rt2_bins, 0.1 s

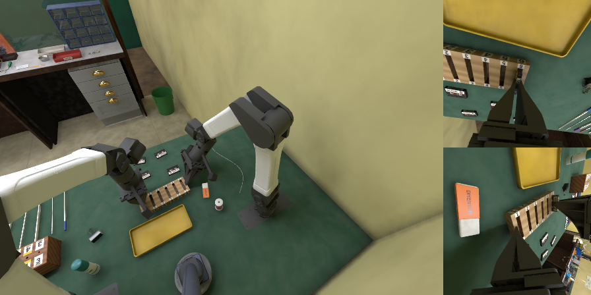R 280 -93 29, -5 71 -70, -3 70 71, 0. L 274 74 38, 13 1 -99, -5 100 1, 7. Camera -92 -38 642, 57 -32 -76, -49 -87 0

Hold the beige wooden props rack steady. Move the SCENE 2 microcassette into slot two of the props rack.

0 128 128 128 128 128 128 255 128 128 131 129 129 128 255
